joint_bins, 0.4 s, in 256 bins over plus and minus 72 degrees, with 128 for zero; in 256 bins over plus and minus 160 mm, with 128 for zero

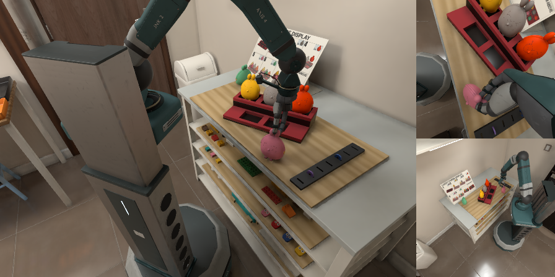R joints 64 35 109 36 -61, 229 -402 922, -60 4 -80, 80 -5 -60, 13, tips 15 32 125, 21 60 126, 4 60 126. Torso joints 681. Base. Camera -439 -507 1440, 67 38 -63, 42 -90 -9

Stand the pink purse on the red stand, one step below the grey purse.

128 128 128 128 128 0 129 134 125 127 121 126 129 125 127 128 128 128 128
